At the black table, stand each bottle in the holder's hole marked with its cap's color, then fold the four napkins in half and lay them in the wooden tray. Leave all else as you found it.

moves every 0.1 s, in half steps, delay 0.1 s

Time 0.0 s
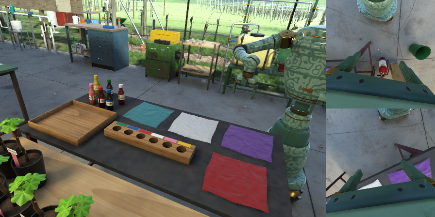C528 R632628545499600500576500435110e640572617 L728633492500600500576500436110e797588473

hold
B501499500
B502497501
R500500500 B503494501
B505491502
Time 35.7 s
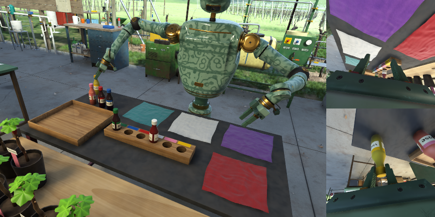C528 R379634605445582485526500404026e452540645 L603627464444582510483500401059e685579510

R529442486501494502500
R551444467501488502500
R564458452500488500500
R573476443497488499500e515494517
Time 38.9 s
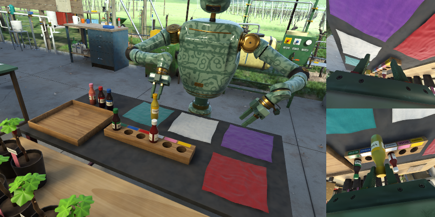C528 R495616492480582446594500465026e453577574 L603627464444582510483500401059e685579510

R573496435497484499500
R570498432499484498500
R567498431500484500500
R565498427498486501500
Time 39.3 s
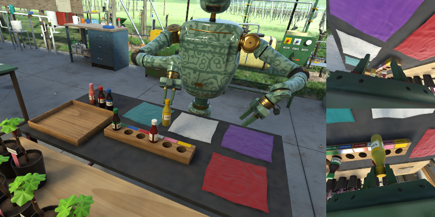C528 R513615475487582444598500478026e468579555 L603627464444582510483500401059e685579510

R562498424497488499500
R556500423499488498500
R547500418500486500500
R538500416498486501500
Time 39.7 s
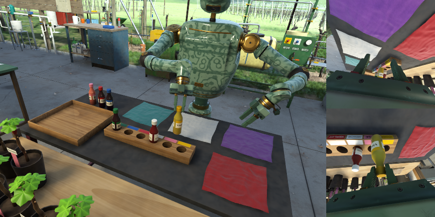C528 R526616457493582444599500488026e483578543 L603627464444582510483500401059e685579510

R522502416497490499500
R509504425497492499500
R500504440
R494500459498496501500
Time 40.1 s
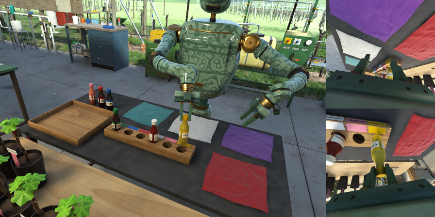C528 R530617442497582443600500494026e494575537 L603627464444582510483500401059e685579510

R492498479
hold
hold
hold
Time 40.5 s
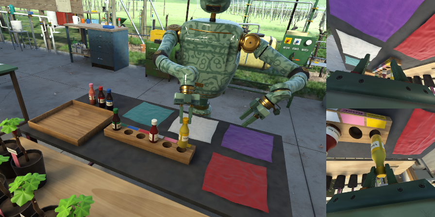C528 R529617438497582442600500496026e499573534 L603627464444582510483500401059e685579510

hold
hold
R498508501
R498518501
R498522501
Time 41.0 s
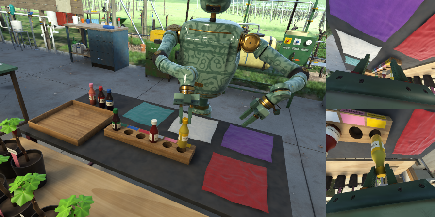C528 R528618438497582442600500496026e499574535 L603627464443582510483500401059e685579510

R499520503
R499518503e504502498
R499518503e505502497
R501520502e506506499
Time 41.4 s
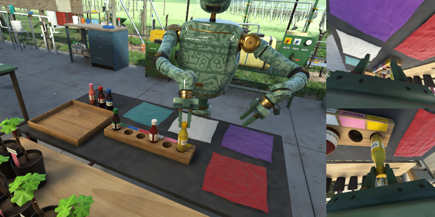C528 R528623438497582442600500495026e499575535 L603627464443582510483500401059e685579510

R501524502
R501522502
R501518502
R498512501
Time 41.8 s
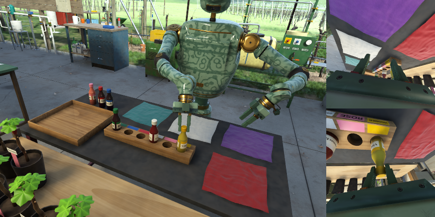C528 R528629438497582442600500496026e501577536 L603627464443582510483500401059e685579510

R501508502
R501504502502500499500
hold
hold
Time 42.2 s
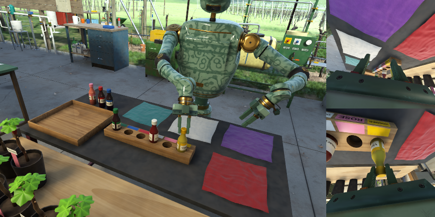C528 R528631437497582442600500496026e502578536 L603627464444582510483500401059e685579510

R501500502500502500526
hold
R501500502502500499500
hold
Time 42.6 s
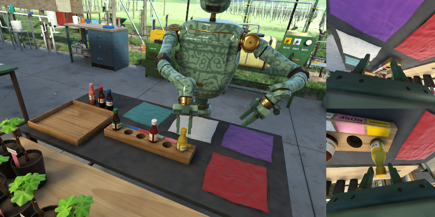C528 R528631438496582442600501495052e502578536 L603627464443582510483500401059e685579510

hold
hold
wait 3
R498498501
hold
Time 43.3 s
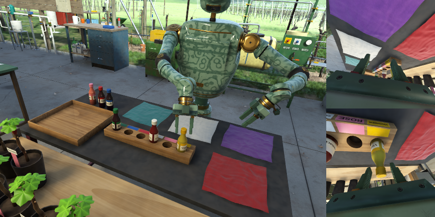C528 R528631438497582443600500495052e502578535 L603627464443582510483500401059e685579510

hold
R501498502
hold
R499496503
R502478513
R503458525
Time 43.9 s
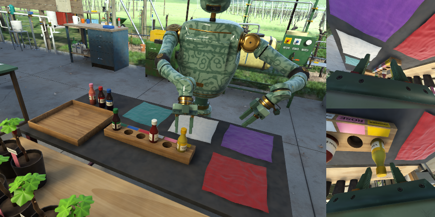C528 R528630438497582443600500495052e502578536 L604627464443582510483500401059e685579510

R497446546500504500500
R490444567500508500500
R476454580500512500500e423498534
R461466585500514500500
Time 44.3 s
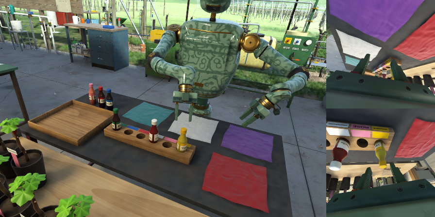C528 R527618450495582443600500491052e490578539 L604627464443582510483500401059e685579510

R451478587502516499500
R445484586502516499500
R442490583503516501500
R438494580503516501500
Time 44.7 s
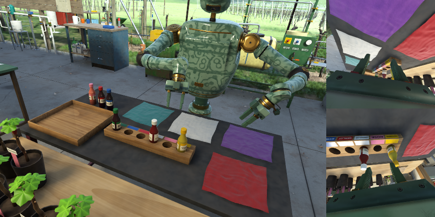C528 R516614468488581443598500480052e474578549 L603627464443582510483500401059e685579510

R434496580502514499500
R433500578502514499500
R429502575501514502500e446490568
R429504574501514502500e449486570
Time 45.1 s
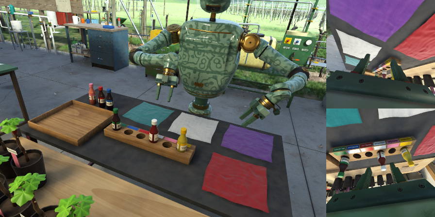C528 R502613485483582445595500469052e461579563 L603627464443582510483500401059e685579510

R428504572502514499500
R425504571502514499500
R423504572503516501500
R422502570501514502500
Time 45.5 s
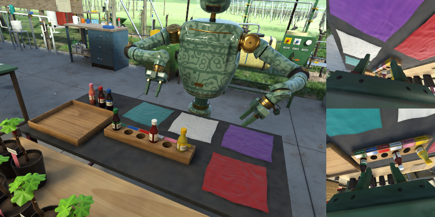C528 R485614501477582447591500459052e450576580 L603627464443582510483500401059e685579510

R425504566500514500500
R422506565500514500500
R422504564500514500500
R422504564502514499500
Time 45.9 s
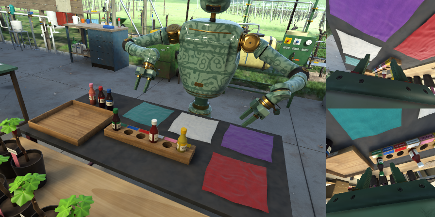C528 R468615516471582450587500450052e444570601 L603627464443582510483500401059e685579510

R422506564502514499500
R420506560501514502500
R418510561501512502500
R419512558500512500500
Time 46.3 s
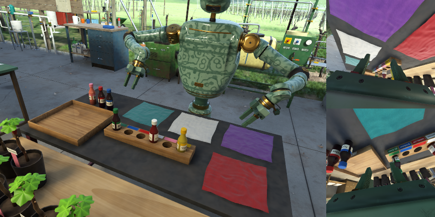C528 R451616529466582454581500441052e443561619 L603627464443582510483500401059e685579510

R418516556500514500500
R420520555500514500500
R427520552500512500500
R435518544501510502500
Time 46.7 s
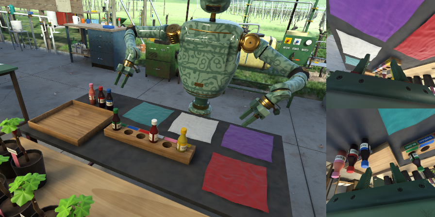C528 R431621543462582457574500433052e446551634 L603627464443582510483500401059e685579510

R449514533501508502500
R465508523500506500500
R480504514
hold
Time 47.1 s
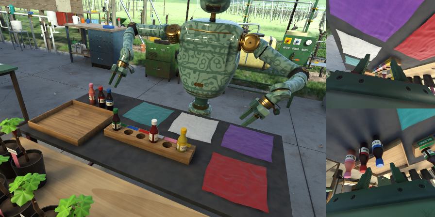C528 R422623548460582459571500430052e447548636 L603627464443582510483500401059e685579510

hold
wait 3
R502500499
hold
R502500499
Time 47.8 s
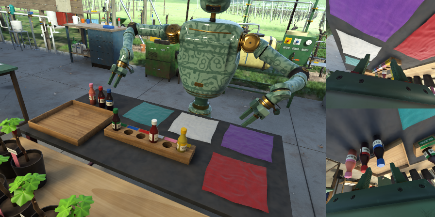C528 R422623548460582459571500430052e447548637 L603627464444582510483500401059e685579510

hold
hold
R493512494
R488526488
R485532487
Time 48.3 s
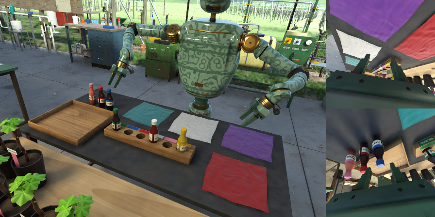C528 R422624548460582459571500430052e447549636 L604627464443582510483500401059e685579510

R485532487500500500497
R487532486500500500497
R488528488
R492516493
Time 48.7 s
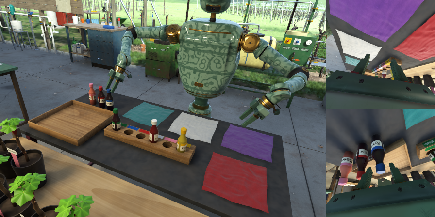C528 R419632544460582459571500430049e445555631 L603627464444582510483500401059e685579510

hold
hold
R501498502500500500492
hold
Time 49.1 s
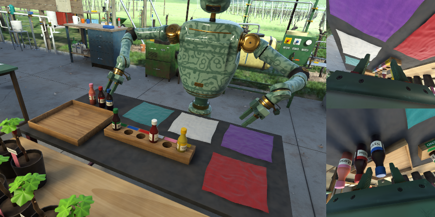C528 R418634543460582459571500430049e445556630 L603627464444582510483500401059e685579510

R500500500500500500492
hold
R500498500500500500492
hold
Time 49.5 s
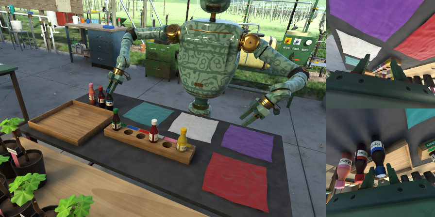C528 R418634543460582459571500430033e445556630 L603627464444582510483500401059e685579510

R500498500500500500492
hold
hold
hold
R503476501
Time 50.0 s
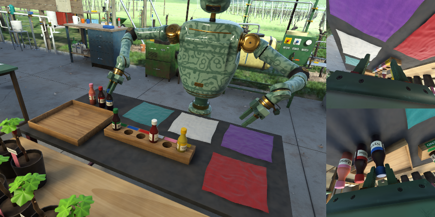C528 R418634543460582460571500430026e445556630 L603627464444582510483500401059e685579510

R509452500
R530438488498494501500
R552438473498490501500
R570452460500488500500
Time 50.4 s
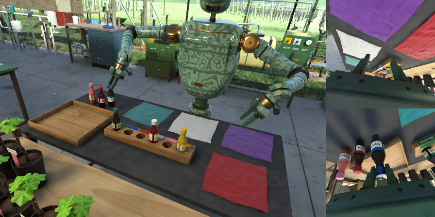C528 R422624542461582458573500432026e445553632 L603627464444582510483500401059e685579510

R579470452500488500500
R583482447500488500500e489526459
R584486443500488500500e489530448
R578488436498486501500e492536435
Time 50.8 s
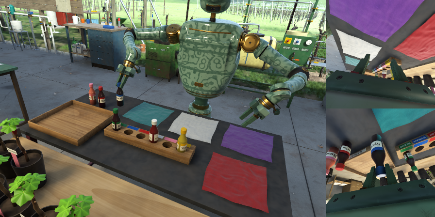C528 R440618531465582455579501438026e444557626 L603627464444582510483500401059e685579510

R575492434497486499500
R572492428499486498500
R565494423499488498500
R556496418498486501500
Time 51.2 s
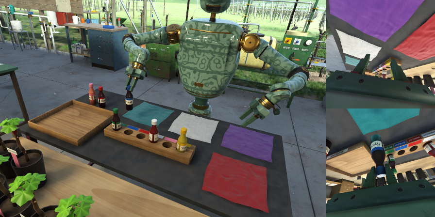C528 R456616515470582452585500447026e443565610 L603627464444582510483500401059e685579510

R548496413498486501500
R537498410500486500500
R522498406499488498500
R507498402497488499500
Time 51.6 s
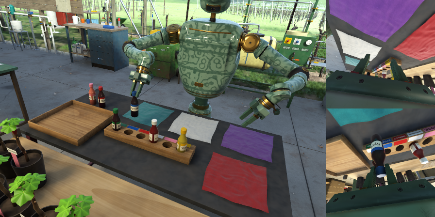C528 R465616495475582449590500456026e446572591 L603627464444582510483500401059e685579510

R491498407498490501500
R481502414498492501500
R477504427
R478502444500498500500e520494457
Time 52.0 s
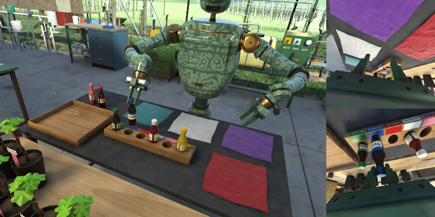C528 R463617475478582447593500462026e452575575 L603627464444582510483500401059e685579510

R482500462500498500500e514490469
R489500481
hold
hold
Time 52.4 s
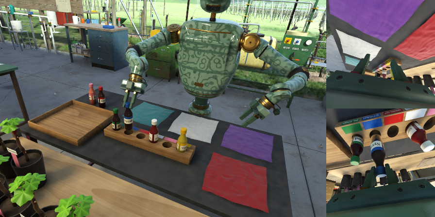C528 R461617468479582447593500463026e456574568 L603627464444582510483500401059e685579510

hold
R498498501
hold
R501502502
R501512502
R498518501
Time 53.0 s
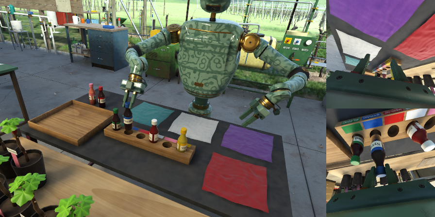C528 R460618468479582447593500463026e456574568 L603627464444582510483500401059e685579510

R498520501
R501520502
R501520502
R501520502
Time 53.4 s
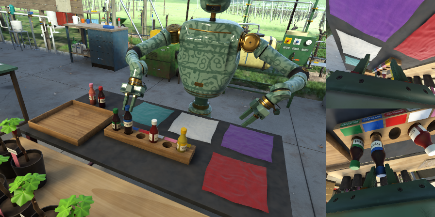C528 R460622468479582447593500463026e457576568 L603627464444582510483500401059e685579510

R501522502
R501524502
R501522502
R501516502
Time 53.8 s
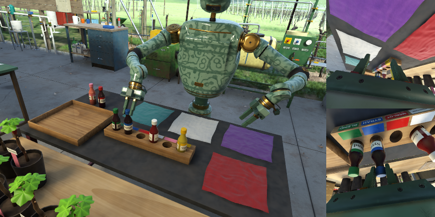C528 R460628468479582447593500463026e458578568 L603627464444582510483500401059e685579510

R501510502
R501506502
hold
hold
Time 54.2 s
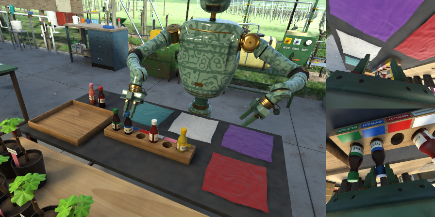C528 R460631468479582447593500463026e458580568 L603627464444582510483500401059e685579510

R500500500500500500526
R500498500
hold
hold
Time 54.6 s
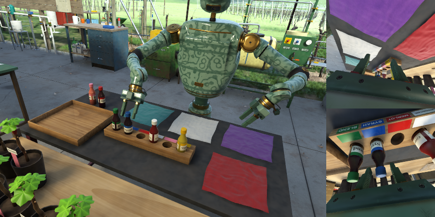C528 R460631468479582447593500463052e458580568 L603627464444582510483500401059e685579510

hold
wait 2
R503480512
R509458524
R513444542500502500500
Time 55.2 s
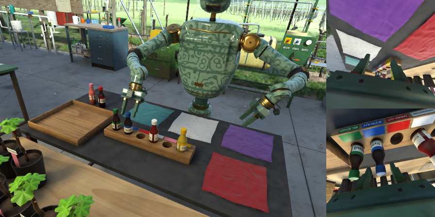C528 R461626470479582447593500463052e456578570 L603627464443582510483500401059e685579510

R513442560500506500500
R496450577500510500500
R478464585500512500500
R467476589502512499500e463470577
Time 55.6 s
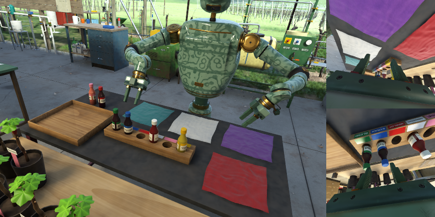C528 R461616483476581447591500458052e451575578 L604627464443582510483500401059e685579510

R460482588502510499500
R455490588502510499500
R452496587502512499500
R449500584500512500500
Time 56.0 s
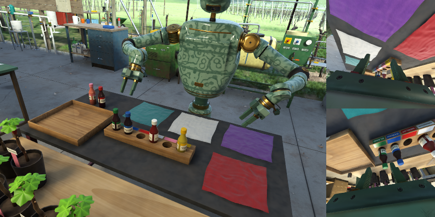C528 R452613503472582450587500451052e444569596 L603627464443582510483500401059e685579510

R446502583500512500500
R445504579502512499500
R440506579502512499500
R439508577500510500500
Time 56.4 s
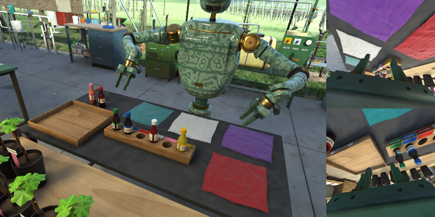C528 R440614520467582453582500443052e442562614 L603627464443582510483500401059e685579510

R440508575500510500500
R438510574500510500500
R435512573500512500500
R434514571501512502500
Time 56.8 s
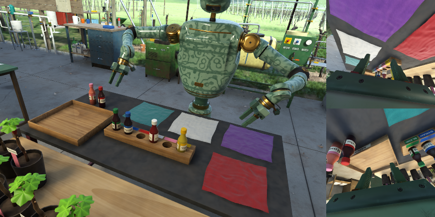C528 R426616537464582455577500437052e445553630 L603627464443582510483500401059e685579510

R437518567501512502500
R441522563500512500500
R447522556500512500500
R458518542502508499500
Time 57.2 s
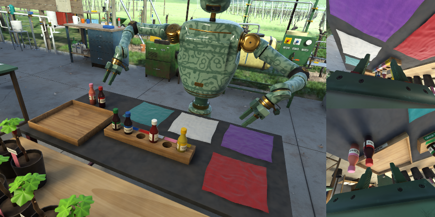C528 R413621551460582459571500430052e448546638 L603627464443582510483500401059e685579510

R471514527502506499500
R484506514
hold
hold
